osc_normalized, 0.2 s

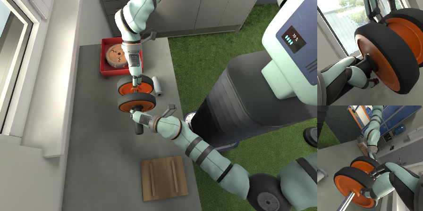R 528 -135 1036, 17 -8 -98, 9 99 -6, 27, tips 13 19 104, 18 58 105, 4 58 105. L 564 -32 929, 30 -46 -83, -85 28 -46, 0, tips 16 -29 105, 17 -35 76, 4 -25 65. Base. Camera 509 190 1521, -8 -38 -92, -97 23 -1

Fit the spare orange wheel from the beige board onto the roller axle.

[0.002, 0.029, -0.001, 0.000, 0.000, 0.000, 0.70, 0.000, 0.000, 0.000, 0.000, 0.000, 0.000, 0.000, 0.000, 0.000, 0.000, 0.002, 0.000, 0.000, 0.000, 0.000, 0.99, 0.000, 0.000, 0.000, 0.000, 0.000, 0.000, 0.000, 0.000, 0.000, 0.000, 0.000, 0.000]
